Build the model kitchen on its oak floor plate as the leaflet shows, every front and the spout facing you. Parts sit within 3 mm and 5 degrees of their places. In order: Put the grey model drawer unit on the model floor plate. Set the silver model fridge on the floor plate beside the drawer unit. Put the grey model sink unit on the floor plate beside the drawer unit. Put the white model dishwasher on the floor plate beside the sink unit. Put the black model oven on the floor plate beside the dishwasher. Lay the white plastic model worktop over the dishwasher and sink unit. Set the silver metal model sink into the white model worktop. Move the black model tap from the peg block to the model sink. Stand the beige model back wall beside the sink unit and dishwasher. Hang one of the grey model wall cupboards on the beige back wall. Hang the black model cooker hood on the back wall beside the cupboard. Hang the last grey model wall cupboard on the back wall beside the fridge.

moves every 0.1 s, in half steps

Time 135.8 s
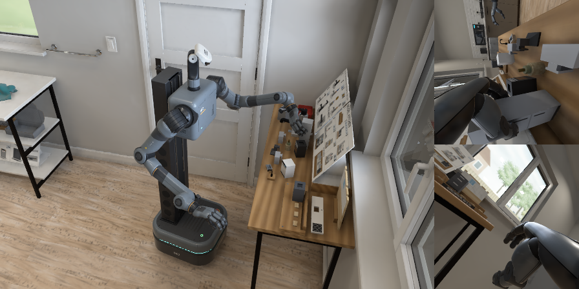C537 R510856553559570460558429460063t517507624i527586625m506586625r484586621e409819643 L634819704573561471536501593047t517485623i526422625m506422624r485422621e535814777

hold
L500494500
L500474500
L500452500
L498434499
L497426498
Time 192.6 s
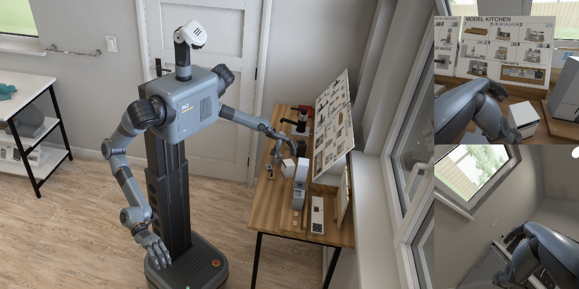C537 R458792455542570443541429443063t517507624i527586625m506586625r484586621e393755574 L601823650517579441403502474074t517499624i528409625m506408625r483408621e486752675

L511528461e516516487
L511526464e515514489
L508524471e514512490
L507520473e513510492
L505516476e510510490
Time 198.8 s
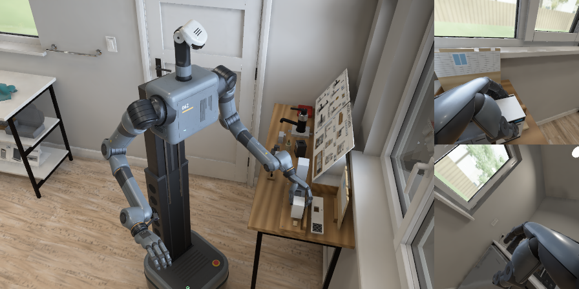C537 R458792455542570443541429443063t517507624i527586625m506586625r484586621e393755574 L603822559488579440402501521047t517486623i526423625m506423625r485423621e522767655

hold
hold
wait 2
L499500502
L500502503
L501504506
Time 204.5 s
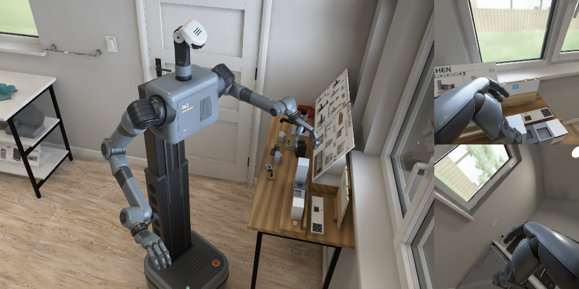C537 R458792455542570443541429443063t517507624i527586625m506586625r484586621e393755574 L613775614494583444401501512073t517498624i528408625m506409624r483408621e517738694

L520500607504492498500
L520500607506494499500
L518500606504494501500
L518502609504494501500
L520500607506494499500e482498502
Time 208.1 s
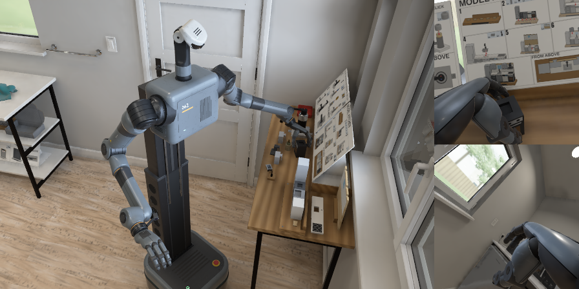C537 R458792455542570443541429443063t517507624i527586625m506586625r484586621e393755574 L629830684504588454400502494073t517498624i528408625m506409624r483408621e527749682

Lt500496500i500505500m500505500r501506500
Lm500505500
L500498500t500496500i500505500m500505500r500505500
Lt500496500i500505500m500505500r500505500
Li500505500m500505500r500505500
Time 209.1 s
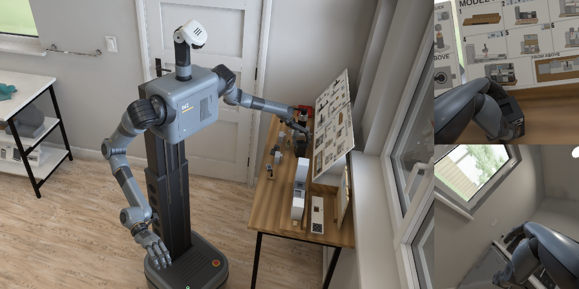C537 R458792455542570443541429443063t517507624i527586625m506586625r484586621e393755574 L629830684504589454400502494050t517489624i526422625m506422624r485423621e527749682

Lt500497500i500501500r500500501
Lt501488499i500504500m500502500r500501500
Lt501479497i499508499m500505499r500502500
Lt501478497i499511498m500506499r500504499
Lt501477496i499513497m500508498
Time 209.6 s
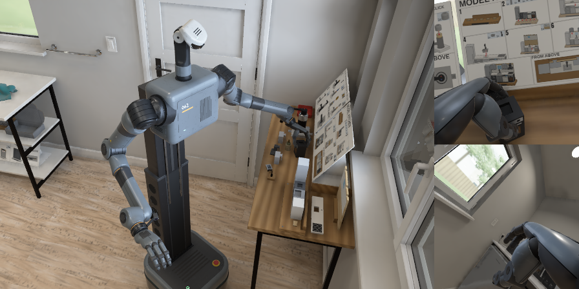C537 R458792455542570443541429443063t517507624i527586625m506586625r484586621e393755574 L629830684504588454400502494047t517487624i526423625m506423625r485424621e526749682

Li499514497
Li499513498
hold
L500496500e500494507
L498474499
L495448497
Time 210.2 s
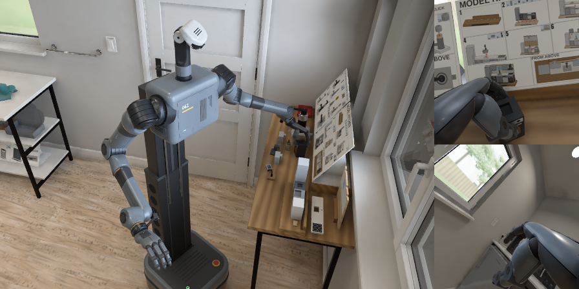C537 R458792455542570443541429443063t517507624i527586625m506586625r484586621e393755574 L629829684504589454400502494047t517487624i526424625m506424624r485424621e525748684

L483436490
L466434478500502500500
L444440465
L426446452497502500500
L420452443497504500500
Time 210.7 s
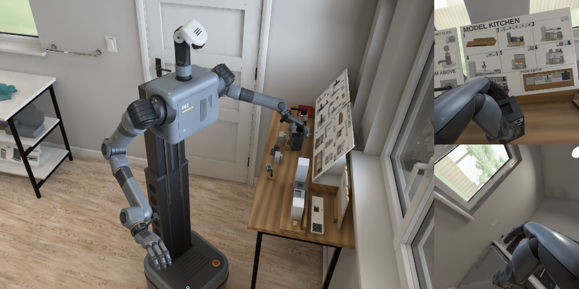C537 R458792455542570442541429443063t517507624i527586625m506586625r484586621e393755574 L620813678504589454400502495047t516487624i526424625m506424624r485424621e508741692

L422454440
L428460432499504502500
L434466421499506502500
L443474411498506499500
L453482403498506499500
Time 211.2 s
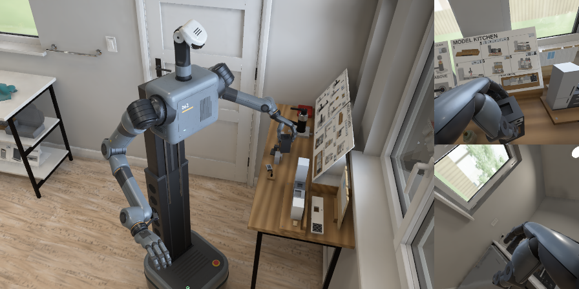C537 R458792455542570442541429443063t517507624i527586625m506586625r484586621e393755574 L601802660502589454400501498047t516487624i526424625m506424624r485424621e488738690

L464490399499508502500
L471494396499508502500
L474498395500506500500
L475500394498506499500
L473498393498508499500e493532461
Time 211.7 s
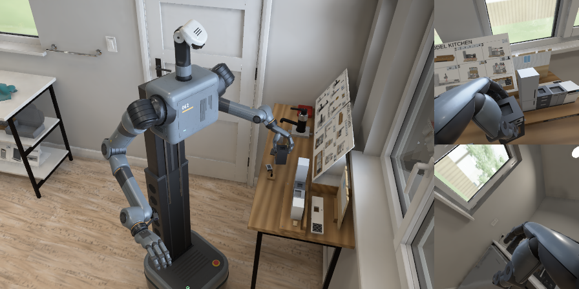C537 R458792455542570442541429443063t517507624i527586625m506586625r484586621e393755574 L591801630499589454400502504047t516487624i526424625m506424624r485424621e481747679

L472498394499508502500e506516485
L473500397499506502500e514514490
L474500395498506499500e518518488
L474500395500506500500e520524485
L474498395500508500500e526526481
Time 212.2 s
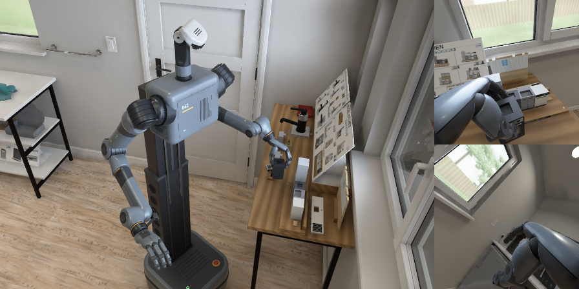C537 R458792455542570442541429443063t517507624i527586625m506586625r484586621e393755574 L583801602497589454401501510047t516487624i526424625m506424624r485424621e484753674

L473498397500508500500e531526480
L471500396500506500500e531530470
L472500394497506500500e538532468
L475500394497508500500e548532470
L482504397500508500500e557534464
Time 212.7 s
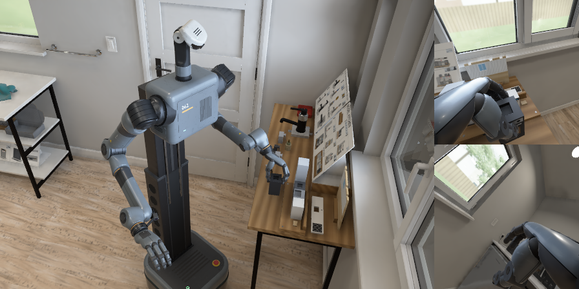C537 R458792455542570443541429443063t517507624i527586625m506586625r484586621e393755574 L576801573494589454401501516047t516487624i526424625m506424624r485424621e494761666

L496512399500506500500e558536450
L519524403500506500500e566534441
L541534411500506500500e582528443
L561544428500504500500e584520447
L574550444500504500500e576512448
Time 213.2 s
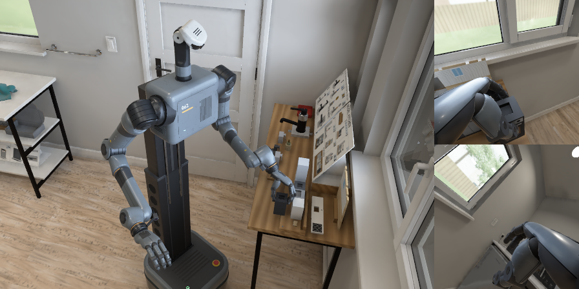C537 R457792455542570443541429443063t517507624i527586625m506586625r484586621e393755574 L582809549491589455402501521047t516487624i526424625m506424624r485424621e513769651

L574548464e563506456
L567544481498502499500
L556538498
L544530507
L527518510
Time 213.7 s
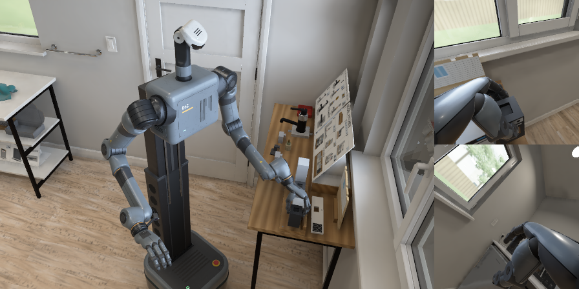C537 R458792455542570443541429443063t517507624i527586625m506586625r484586621e393755574 L598820543490589455403501523047t516487624i526424625m506424624r485424621e526769643

L511508505
hold
L500500500
Lt503477496
hold
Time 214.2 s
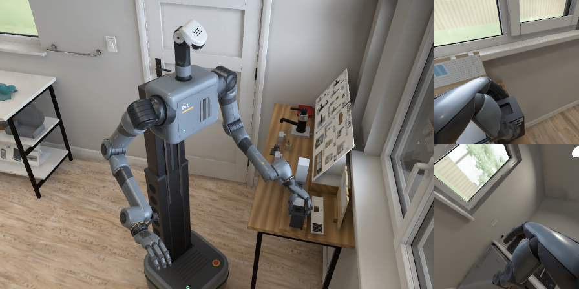C537 R458792455542570443541429443063t517507624i527586625m506586625r484586621e393755574 L600822544491589454403502523047t517487624i526424625m506424624r485424621e526769643

hold
hold
hold
L500498503
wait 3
L499500502
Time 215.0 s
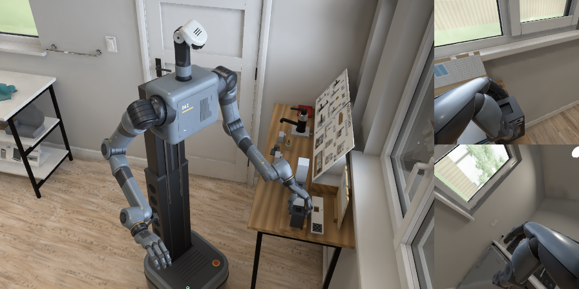C537 R458792455542570443541429443063t517507624i527586625m506586625r484586621e393755574 L600821544491589454403502523047t517487624i526424625m506424624r485424621e526769643

L501502506
L503504507
L503506507
L500506507
L500504507
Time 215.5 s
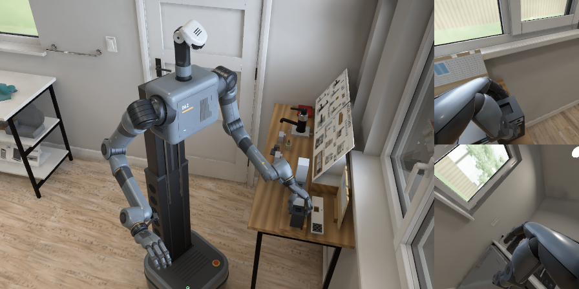C537 R458792455542570443541429443063t517507624i527586625m506586625r484586621e393755574 L600823546491589455403502523047t517487624i526424625m506424624r485424621e526769644

L501504506
L500508503t501477496r500503500
L500510500
L500510500
L502508501
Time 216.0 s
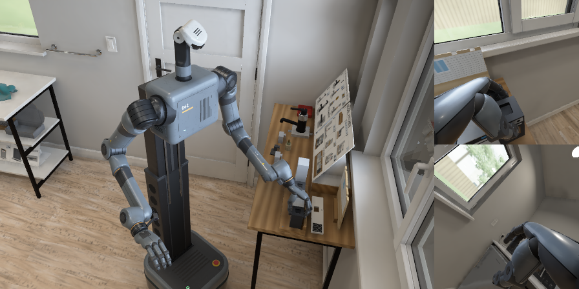C537 R458792455542570443541429443063t517507624i527586625m506586625r484586621e393755574 L600825546491589455403502523047t517487624i526424625m506424624r485424621e526769643

L502508501
L502506501
L500504503501502498500
hold
L502504501500500500500
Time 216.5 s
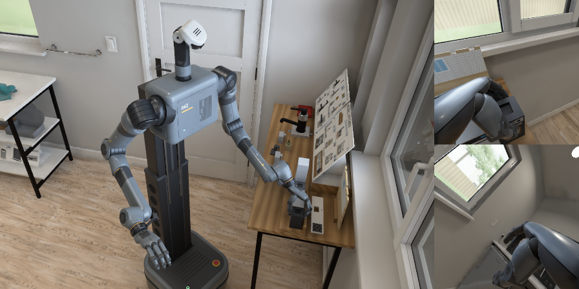C537 R457792455542570443541429443063t517507624i527586625m506586625r484586621e393755574 L600826546491589455403502524047t517487624i526424625m506424624r485424621e526769643

hold
L502500501
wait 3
Lt500486498i500508499m500504499r500502500
Lt500498500i500501500m500501500r500501500
Lt500501500i500499500m500499500r500499500
L500502500t500501500i500498500m500498500r500498500
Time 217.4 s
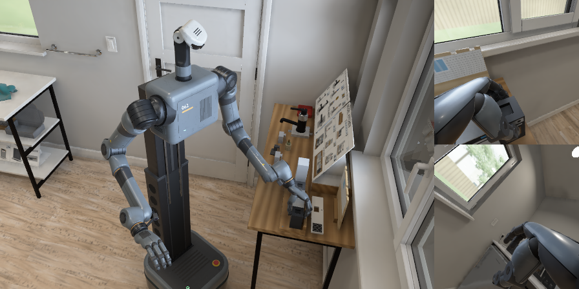C537 R458792455542570443541429443063t517507624i527586625m506586625r484586621e393755574 L601826546491589454403502524050t517490624i526423625m506423624r485424621e526769643

Lt500501500i500498500m500497500r500497500
L500500500t500502500i500497500m500497500r500497500
Lt500506500i501492500m500492500r499491500
hold
Lt500502500
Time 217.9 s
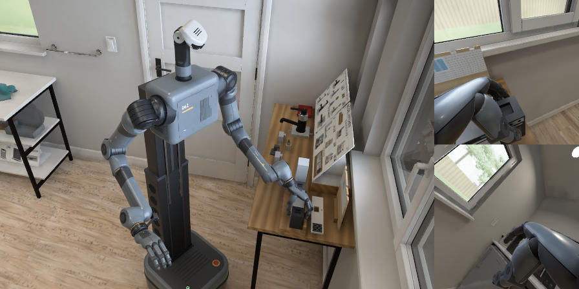C537 R458792455542570443541429443063t517507624i527586625m506586625r484586621e393755574 L601826547491589454403502524063t517495624i527415625m506415624r484415621e526769643

Lm500498500
L499490502t500498500
L497470505
L501450513503500500500
L512440521508498499500
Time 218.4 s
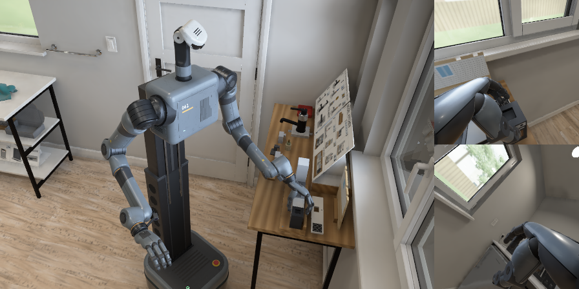C537 R458792455542570443541429443063t517507624i527586625m506586625r484586621e393755574 L601819548491589456403502523063t517493624i527414625m506414624r484414621e526769646

L534442529517498497500t499502500i500497500m500497500r500497500
L559450534528498495500
L577472540533498494500
L581506541535498493500t500501500e564480489
L576538542535498493500
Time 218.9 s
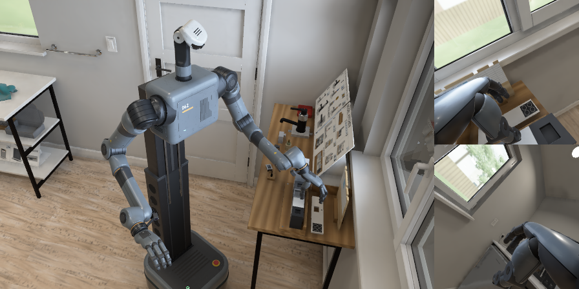C537 R458792455542570443541429443063t517507624i527586625m506586625r484586621e393755574 L618813559497598481402501522067t517495624i527411625m506411624r484411621e539765646

L568562539532498493500
L557568531525500493500
L544558524519500494500
L532540518512500496500
L514522508506500499500
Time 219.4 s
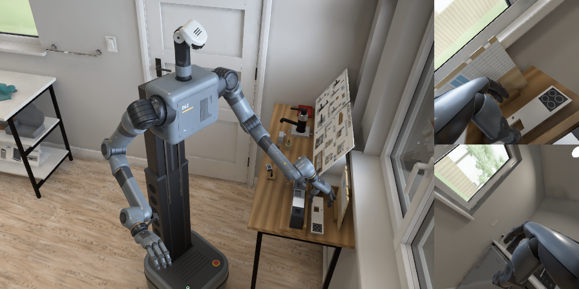C537 R458792455542570443541429443063t517507624i527586625m506586625r484586621e393755574 L631827567501600499402501522068t517495624i527411625m506411624r484411621e547762639

hold
L499500502501498498500
L499500502
hold
hold
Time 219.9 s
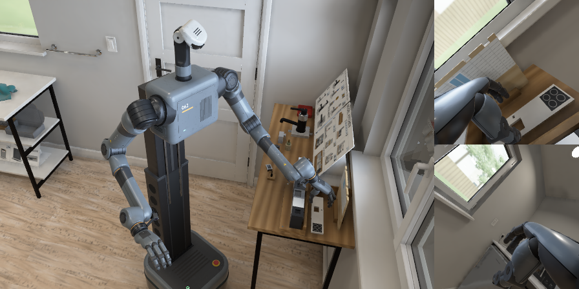C537 R458792455542570443541429443063t517507624i527586625m506586625r484586621e393755574 L631828567502600500402501521068t517495624i527411625m506411624r484411621e547763638

hold
hold
L497524490500502500500
L494550481
L493558478
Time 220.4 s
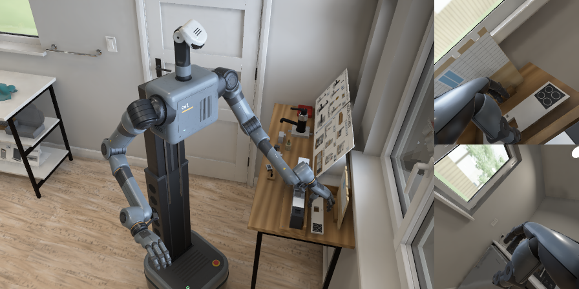C537 R458792455542570442541429443063t517507624i527586625m506586625r484586621e393755574 L630834565501600500402501522068t517495624i527411625m506411624r484411621e547763635

L496552482
L498546486
L499538492
L496526495t500502500
hold
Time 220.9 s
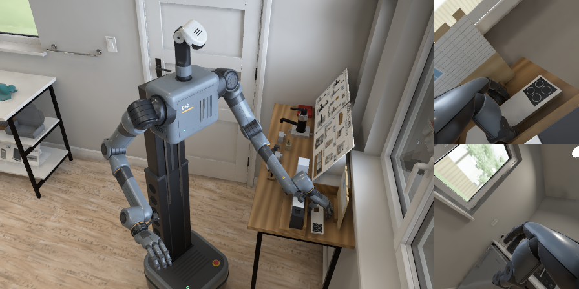C537 R458792455542570443541429443063t517507624i527586625m506586625r484586621e393755574 L630844562501600500402501522066t517494624i527411625m506411624r484411621e547763627

Lt500503500
Lt500500499i500502500m500503500r500502500
Lt500498500i500504500m500505500r500504500
Lt500497500m500505500
Lt500496500i500504500m500505500r500504500
Li500504500m500505500r500505500
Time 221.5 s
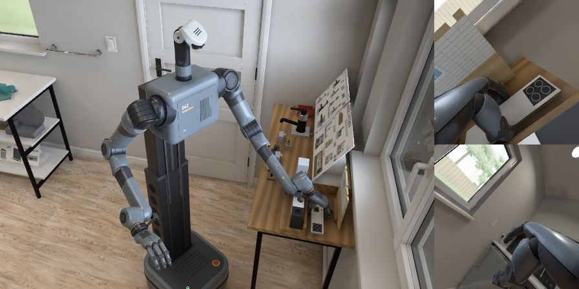C537 R458792455542570443541429443063t517507624i527586625m506586625r484586621e393755574 L630844562501600500402501522059t517491624i527415625m506417624r484415621e547763627

Lt500497500i500504500m500505500
Lt500501500i500505500m500501500r500505500
Li500505500m500499500r500505500
Lt500499500i500500499m500501500r500505500
Lt501490500i500502500m500503500
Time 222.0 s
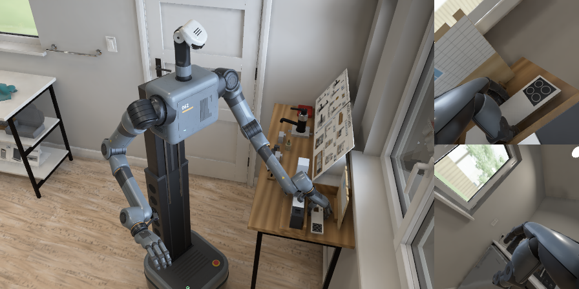C537 R458792455542570443541429443063t517507624i527586625m506586625r484586621e393755574 L630844562501600500402501522055t516491624i527420625m506419625r485421621e547763627

Lt501483498i500505499m500505499r500502499
Lt501480498i499509499m500505499r500503499
Li499510499r500504499
Lt501481498i499512499m500507499
hold
L500498500500502500500
hold
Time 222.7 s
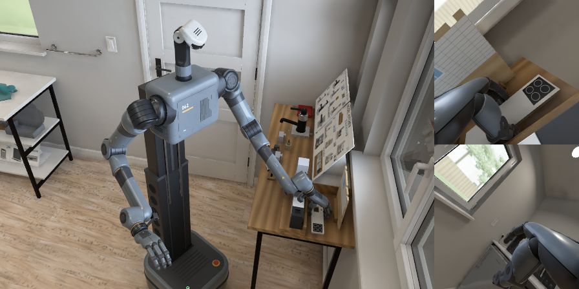C537 R458792455542570443541429443063t517507624i527586625m506586625r484586621e393755574 L630844562501600500403501522051t517489624i526421625m506421624r485422621e547763627

L499500502
L499496502
L500472500
L501446498e505498528
L500432500
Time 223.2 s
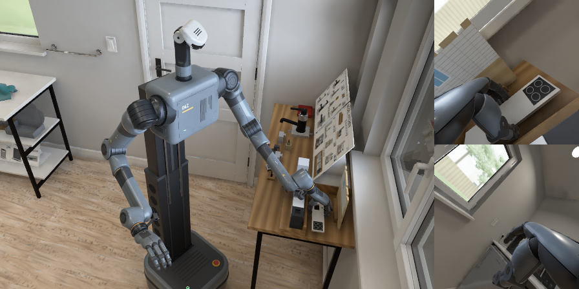C537 R458792455542570443541429443063t517507624i527586625m506586625r484586621e393755574 L630838561502600500403502523051t517489624i526421625m506421624r485422621e547763631

L499428502
L498426499
L491426499
L475426494
L457428492500502503500
